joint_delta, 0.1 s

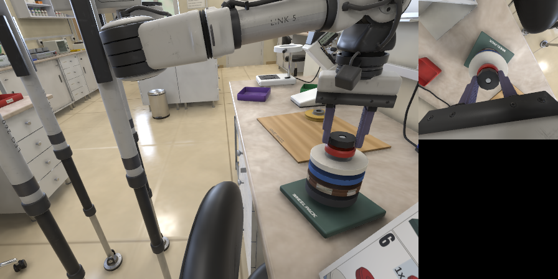R joints 103 92 -84 86 92 -96 -61, 524 -497 926, 0 0 -100, -69 72 0, 43. Torso joints 614. Base. Camera 176 -765 1140, 26 84 -47, 94 -34 -8

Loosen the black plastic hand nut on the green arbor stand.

R501498503502498496237491
